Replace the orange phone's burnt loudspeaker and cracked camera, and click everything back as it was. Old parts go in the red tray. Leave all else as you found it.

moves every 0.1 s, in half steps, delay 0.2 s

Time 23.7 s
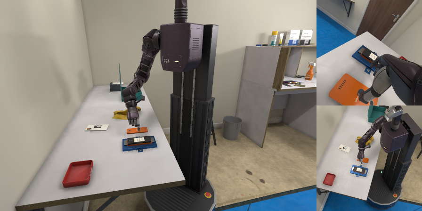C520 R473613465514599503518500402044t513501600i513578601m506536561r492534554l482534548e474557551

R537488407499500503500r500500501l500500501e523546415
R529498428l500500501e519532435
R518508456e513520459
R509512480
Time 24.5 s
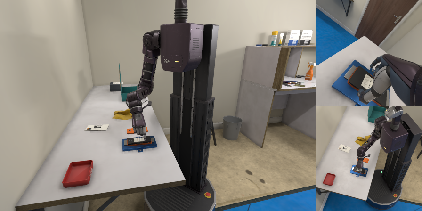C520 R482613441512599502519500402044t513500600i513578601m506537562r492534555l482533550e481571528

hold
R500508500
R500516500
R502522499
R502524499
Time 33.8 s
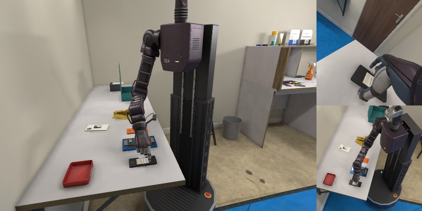C520 R489617408512599502519500402042t513502602i513577602m506536557r491534550l481534545e473573496

R486492603501500497500t500510497i500495500r500500503
R488494603502500496500t500500498i500500498
R489494596t500501495i500498496
R492500578t500499495i500498494
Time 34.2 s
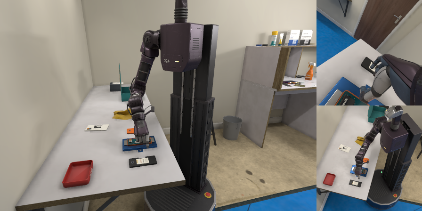C520 R486614427513599502519500402032t513509595i513570595m506536562r491533555l482533550e469571514

R493504554t500502495i500497496
R498508527501500497500i500501500
R500508507t500507499i501494499m500500499r500500499l500500499
R500508500t500501500i500501500m500500501r500501500l500500501
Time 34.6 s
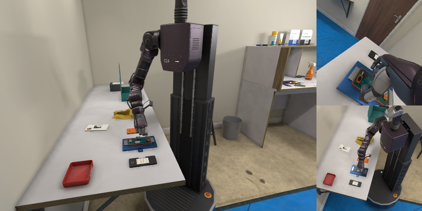C520 R484613443514599503519500402031t513509592i513569592m506536562r492533555l482533550e466565530

Rt500506500i501495499m500500499r500500499l500500499
Rt500499500i500502500m500500501r500500501l500500501
R502500499
Rt500496500i499503500
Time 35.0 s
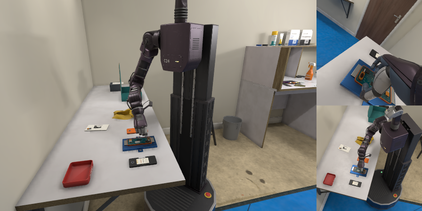C520 R484615445516599503519500402025t513513591i513566592m506536562r492534555l482533550e465565532

R506506494
R512512488
R515516486501498502500i500501500
R515518486
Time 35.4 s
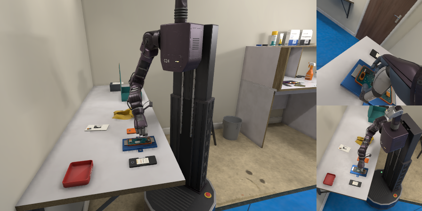C520 R485615444516599503519500402029t513510591i513568592m506536562r492534556l482533550e465565531

R508518490
R502514496
R500510500
R502506499
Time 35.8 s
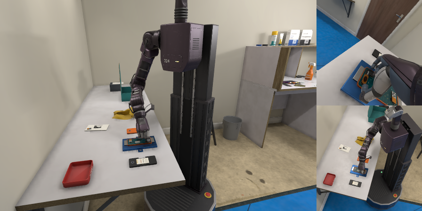C520 R487619442515599504520501402030t513510591i513569592m506536562r492534556l482533550e468567528

R502504499
hold
hold
Rt500503500i501495500
Rt500504500
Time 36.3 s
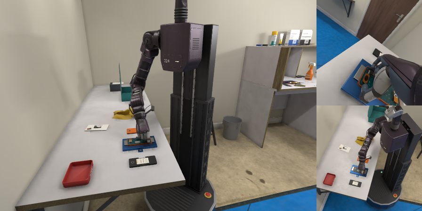C520 R487620442515599503520500402030t513510591i513569592m506536562r492534556l482533550e468567528

Ri500495500
R501500497t500505500i500495500
Ri499500500
Rt500502499i500497499
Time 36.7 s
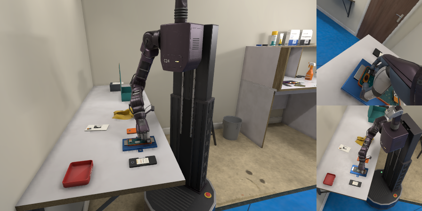C520 R487620442515599503520500402025t513513591i513565592m506536562r492534556l482533550e468567528

Rt500509498i501491497m500500498r500500498l500500498
Rt501514496i503484494m500500497l501500498
Rt501515496r500500497
Ri502485495m500500497l501500498
Rt501516495i502484494m500500497r500500498
Rt501517495r500500498l500500498
